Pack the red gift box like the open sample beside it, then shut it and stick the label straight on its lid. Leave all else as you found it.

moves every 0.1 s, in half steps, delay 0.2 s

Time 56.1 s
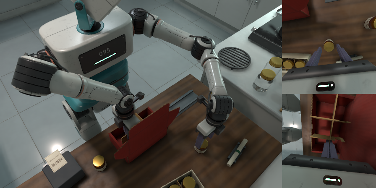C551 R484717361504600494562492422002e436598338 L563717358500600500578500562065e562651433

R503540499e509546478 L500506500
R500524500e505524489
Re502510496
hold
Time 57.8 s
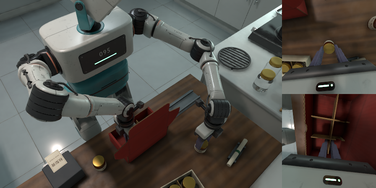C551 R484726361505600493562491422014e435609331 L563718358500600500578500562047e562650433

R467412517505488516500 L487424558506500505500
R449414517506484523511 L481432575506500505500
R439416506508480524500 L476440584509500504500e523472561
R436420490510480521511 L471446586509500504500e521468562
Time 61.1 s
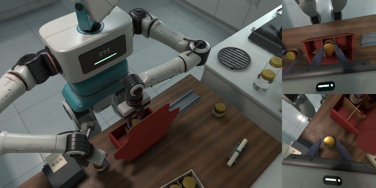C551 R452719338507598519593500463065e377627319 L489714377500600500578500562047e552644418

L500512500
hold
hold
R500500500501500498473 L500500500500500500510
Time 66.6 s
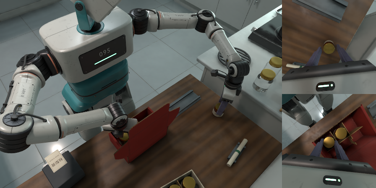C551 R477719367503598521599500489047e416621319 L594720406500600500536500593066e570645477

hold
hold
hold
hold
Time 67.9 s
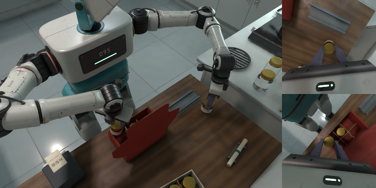C551 R469690366497597523592512462046e404607322 L571708404501600502533498594047e570641478

R472444417502534492500 L401460489504492502500
R468462417502534487500 L402458487502490501500
R464474420504532482500 L401458484502490501500
R457484429505530480500 L402458481502492501500
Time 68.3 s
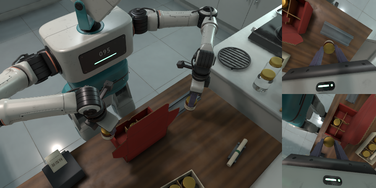C551 R463677350509596525579508439046e382609323 L549699402500600504527496596047e571638471

R454490439505530480500e395552528 L402460476499492502500e495474433
R461494458506524483500e417544528 L402468473499490502500e487474427
R471494477504514487500 L401478471497490501500e485480419
R486496488503508495500 L403494465497492501500e478486413
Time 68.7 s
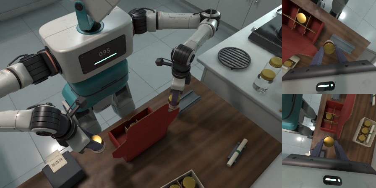C551 R454674336529592526565501424046e360620328 L528691397500600504520496598047e570633456

L404512464497492501500e471494410
L417532465496490500500e470504420
L434544472496492500500
L460538482497494501500
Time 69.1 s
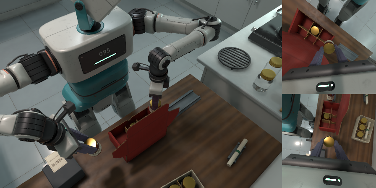C551 R452674335532591526562501422046e357623329 L508693389501600502514498599047e564631437

L484526492
L497512496
L500504500497500501500
hold
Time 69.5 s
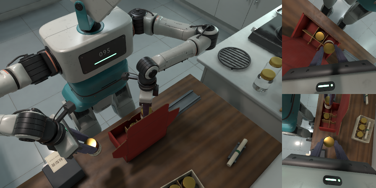C551 R452674335532591525562500422046e357623329 L502700387500600501511499599047e562634432

L500498500500500500500
hold
L500500500
L500512500500502500500
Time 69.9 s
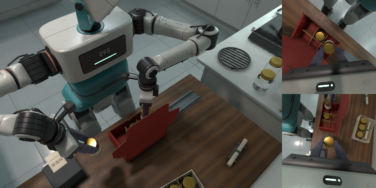C551 R452674335532591525562500422046e357623329 L502700387500600500511500599047e562634432

L499526502500504500500
L498540504
L498552504500502500500
L499560502500502500500
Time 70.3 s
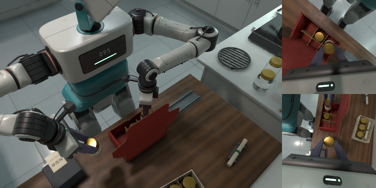C551 R452674335532591525562500422046e357623329 L502705387500600500513500599047e562637432

L498560499
L500546500
L500530500500500500510
L500514500500500500506
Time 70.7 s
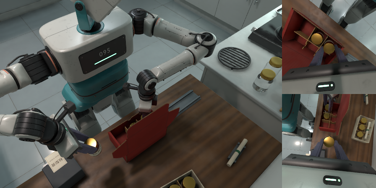C551 R452674335532591525562500422046e357623329 L502717387500600500514500599047e562644432

hold
hold
hold
hold
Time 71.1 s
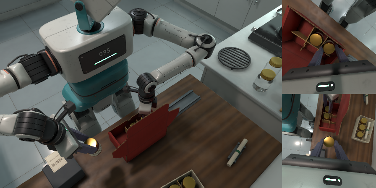C551 R452674335532591525562500422046e357623329 L502719387500600500514500599053e561645432

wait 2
L502484501
L502464501500500500497
L507436504503494495500
L517414506504486487500
L532404512505482485497
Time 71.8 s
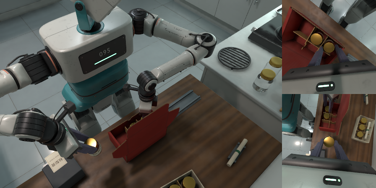C551 R452674335532591526562500422046e357623329 L502714387501600500513500599053e562641432

L548406515505482485495
L564414519504482482500e506434528
L572422518504482482496e504420538
L581430513504480484500e504418551
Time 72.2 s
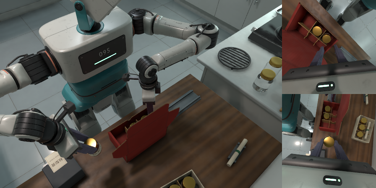C551 R452674335532591526562500422046e357623329 L512691391513599505498496600045e562627434

L589440509500480487497e502436555
L598454500498482486500e503454553
L603468491497482487497e503468544
L602488479496482489500e505490530
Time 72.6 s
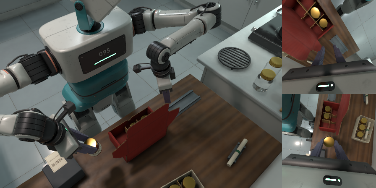C551 R452674335532591526562500422046e357623329 L529679392522597507485496599038e563613446

L601504468494482490497e506508514
L596522459493482492500e507518504
L592532454489482495500
L586542449488484496500
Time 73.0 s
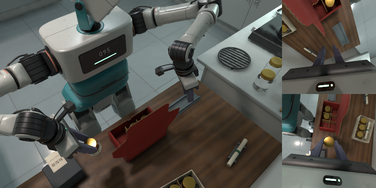C551 R452674335532591525562500422046e357623329 L551677387527596508471501596032e564613450

L580548446487484498500
L576552442485484499500
L574556441484484501500
L570560441483484503500
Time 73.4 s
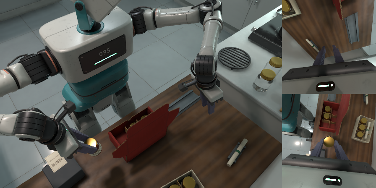C551 R452674335532591525562500422046e357623329 L570686376528596504458508590032e565620447

L568562440482484505500
L565564441481484506500
L563566440480484508500
L559570440480484508500
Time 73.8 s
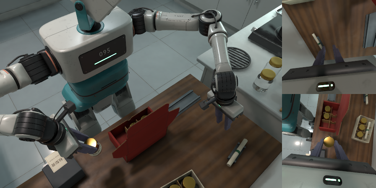C551 R452674335532591525562500422046e357623329 L587700363524597495445518582032e565629441

L554572444479484510500
L539562457484488510500
L525548472488492505500
L511526483493496501500
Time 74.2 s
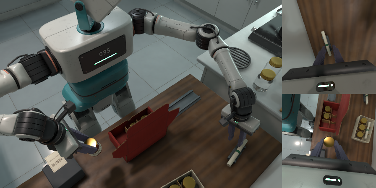C551 R452674335532591525562500422046e357623329 L598713353518597486435522573032e562639432

L502510492496498500500
hold
hold
R507502513499492502500
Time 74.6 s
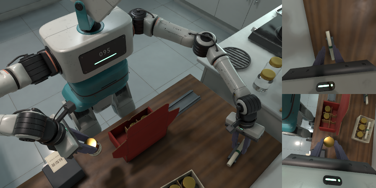C551 R452674335532591525562500422046e357623329 L600718350517597483433524570032e561642431

R516506526498484504500
R524510541500478504500
R530514553499472506500
R531518555497468505500
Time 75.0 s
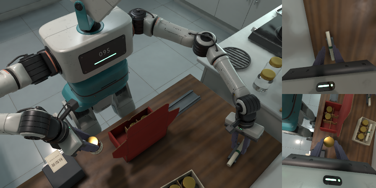C551 R454675339528592527568501427046e362620327 L600718350517597482433524570032e561642431

R532520556498468504500e564470483
R534522553498468504500
R534526548496468503500
R535528546493468501500
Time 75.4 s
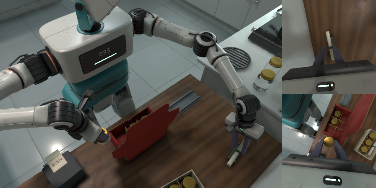C551 R461679351517594531583503445046e377613323 L600718350517597482433524570032e561642431

R536530545492468498500
R537534543492470498500
R534536539491470500500e579488499
R530538535489472499500e574490503
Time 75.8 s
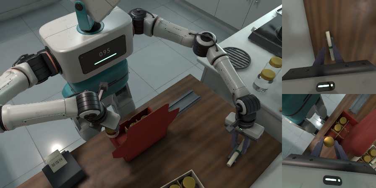C551 R469686361508595529594502467046e394611320 L600718350517597482433524570032e561642431

R526540529490476497500e564498505
R516536517496486500500
R509526504
R502514501501500498500
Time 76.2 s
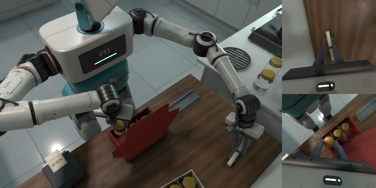C551 R475695368503597523599500486046e408610321 L600718350517597482433524570032e561642431

R500504500
hold
hold
R501510498 L503504508500498500500
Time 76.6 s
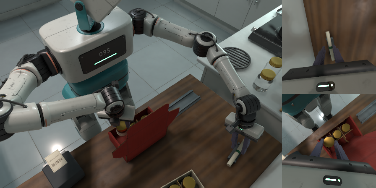C551 R476697368504597523599499486046e408611321 L600718350517597482433524570032e561642431

R503524499 L506506514500494500500
R503542499 L507508513
R503554499 L504506506500496500500
R501562498 L503506504
